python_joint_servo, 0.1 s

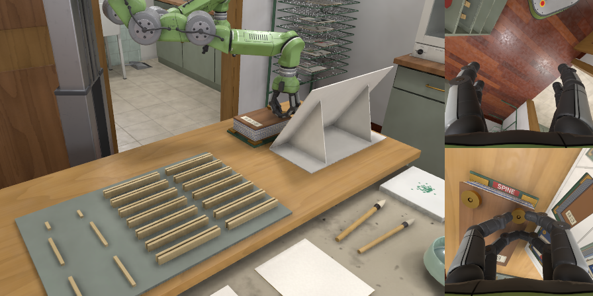R joints -3 34 42 10 33 -104 69, 648 -171 80, 0 0 -100, 83 -55 0, 17, tips 17 -16 145, 18 17 145, -18 5 141, -18 -5 141. L joints 24 -25 88 50 60 -148 17, 438 355 168, 0 -1 -100, -94 33 0, 126, tips 19 74 147, 18 -74 147, -18 -74 147, -18 74 147. Torso joints 799. Base. Camera 352 -1447 651, 5 87 -49, 100 -5 2
right.servo_j([-0.044, 0.589, 0.739, 0.175, 0.574, -1.817, 1.199])
right.gripper.move(0.017)
right.move_thumb(0.017, -0.016, 0.145)
right.move_index(0.018, 0.017, 0.145)
right.move_middle(-0.018, 0.005, 0.141)
right.move_ring(-0.018, -0.005, 0.141)
left.servo_j([0.417, -0.444, 1.531, 0.879, 1.056, -2.584, 0.294])
left.gripper.move(0.126)
left.move_thumb(0.019, 0.074, 0.147)
left.move_index(0.018, -0.074, 0.147)
left.move_middle(-0.018, -0.074, 0.147)
left.move_ring(-0.018, 0.074, 0.147)
torso.move(0.799)
base.move(0.000, 0.000, 0.000)

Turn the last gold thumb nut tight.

right.servo_j([-0.047, 0.582, 0.762, 0.152, 0.570, -1.809, 1.320])
right.gripper.move(0.002)
right.move_thumb(0.019, 0.014, 0.129)
right.move_index(0.018, -0.023, 0.120)
right.move_middle(-0.018, -0.022, 0.122)
right.move_ring(-0.018, 0.022, 0.122)
left.move_middle(-0.018, -0.073, 0.147)
left.move_ring(-0.018, 0.074, 0.146)
